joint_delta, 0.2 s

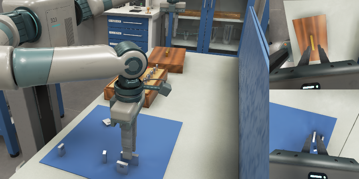R joints 96 60 -96 96 -87 89 33, 605 -426 46, 0 0 -100, 5 -100 0, 21. L joints 112 65 -97 109 -77 99 -39, 531 402 164, 0 0 -100, 99 11 0, 32. Torso joints 637. Base. Camera 788 -891 484, -30 84 -45, 94 34 0

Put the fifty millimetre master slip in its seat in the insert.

R487502493504490477502500 L497501499502497497500500 T504 B500500500
